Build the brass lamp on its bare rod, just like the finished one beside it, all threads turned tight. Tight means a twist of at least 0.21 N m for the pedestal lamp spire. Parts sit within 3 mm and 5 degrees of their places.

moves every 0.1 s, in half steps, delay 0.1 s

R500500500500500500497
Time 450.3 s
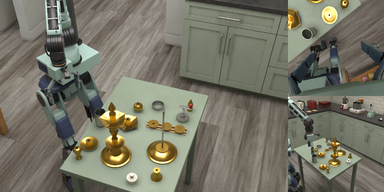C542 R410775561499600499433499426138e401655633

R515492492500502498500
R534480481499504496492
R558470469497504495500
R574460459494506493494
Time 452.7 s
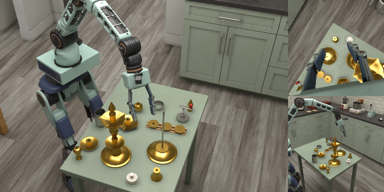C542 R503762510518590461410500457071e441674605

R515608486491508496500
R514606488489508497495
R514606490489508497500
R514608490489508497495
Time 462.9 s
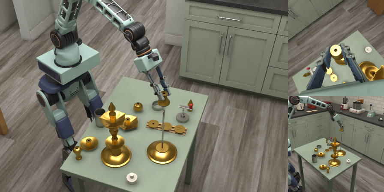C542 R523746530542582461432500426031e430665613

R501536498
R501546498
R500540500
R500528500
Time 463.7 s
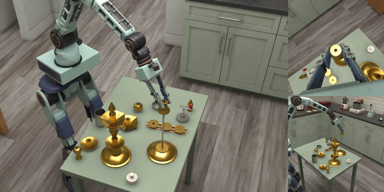C542 R523759529542582461432500426031e434668610

hold
hold
R500498500
R500502500
R500526500
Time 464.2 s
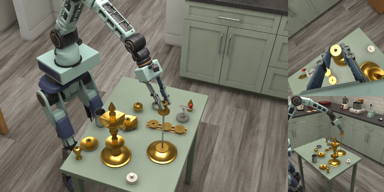C542 R523759529542582461432500426031e434668610

R500556500
R500584500
R498598500
R498606500
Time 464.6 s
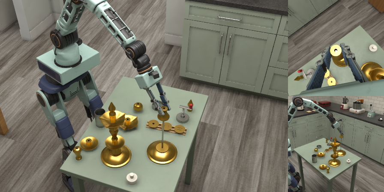C542 R524773529542582461432500426031e439672606

R498606499
R498606499
R498606499
R498606500
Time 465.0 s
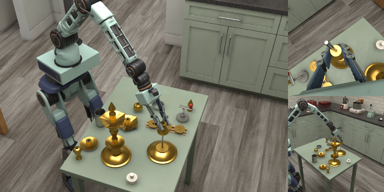C542 R524797529543582461433500426030e447681599

R498596499
R496574501
R496548501
R496528501
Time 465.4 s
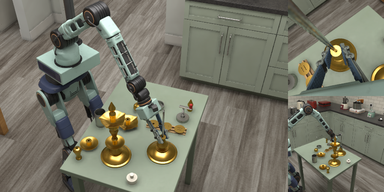C542 R524816529543582461433500426029e453691593

R496520499
R496510499
hold
hold
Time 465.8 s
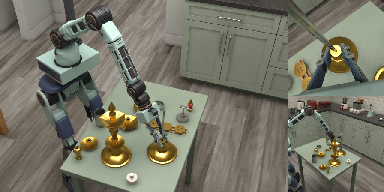C542 R524819529543582461433500426029e454693592

R500500500500500500500
hold
hold
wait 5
R500500500500500500521
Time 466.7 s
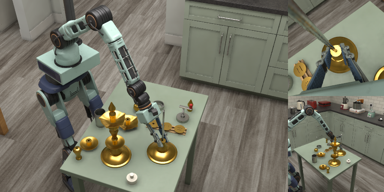C542 R524819529543582461433500426029e454693593

hold
hold
hold
hold
